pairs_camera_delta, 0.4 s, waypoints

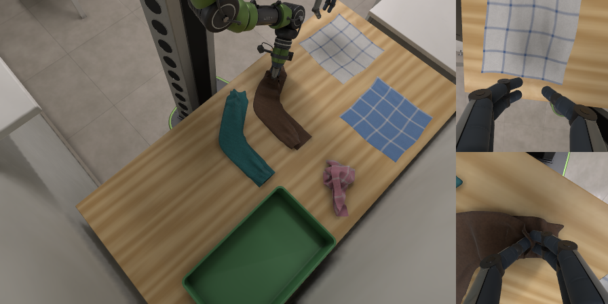R 187 -313 1110, 0 33 94, 26 -91 32, 0, tips 0 -10 146, 12 5 147, -12 5 147. L 375 -554 1094, 18 41 89, -73 67 -16, 30, tips 0 24 145, 12 -23 146, -12 -23 146. Base. Camera 1750, 1 -33 -94

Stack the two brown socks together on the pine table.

R: position x=+0 y=-2 z=+1 rotation rx=+0.1 ry=+0.0 rz=+0.0 thumb thumb_x=+0 thumb_y=+27 thumb_z=-15 index index_x=+0 index_y=-22 index_z=-12 middle middle_x=+0 middle_y=-22 middle_z=-12 | L: position x=+0 y=+0 z=+0 grip=-1 thumb thumb_x=+0 thumb_y=+0 thumb_z=+0 index index_x=+0 index_y=+0 index_z=+0 middle middle_x=+0 middle_y=-1 middle_z=+0 | base forward=+0 left=-1 turn_left=+0.0
